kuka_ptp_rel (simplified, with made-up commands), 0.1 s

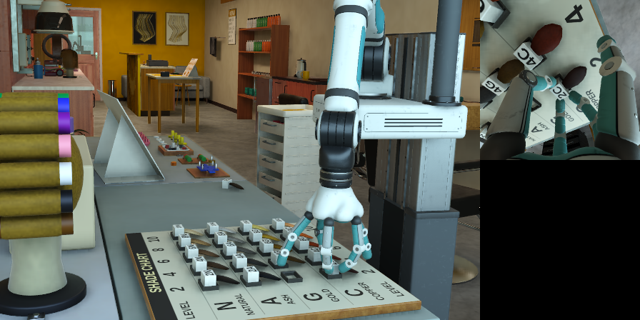R joints -63 48 103 0 29 -32, 300 465 44, 0 0 -100, -9 100 0, 32, tips 0 -24 145, 89 -29 145, 13 20 146, -14 20 146, -89 -29 145. Torso joints 835. Base. Camera 684 1479 433, -19 -96 -18, -98 19 2

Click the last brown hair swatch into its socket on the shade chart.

PTP_REL {A1 0.14, A2 -0.76, A3 0.51, A4 0.00, A5 0.25, A6 -0.14}
GRIP(32.9)
SET_thumb({thumb_x 0.0, thumb_y -1.6, thumb_z -0.1})
SET_middle({middle_x 1.1, middle_y 1.6, middle_z 0.0})
SET_ring({ring_x -1.7, ring_y 1.9, ring_z -0.3})
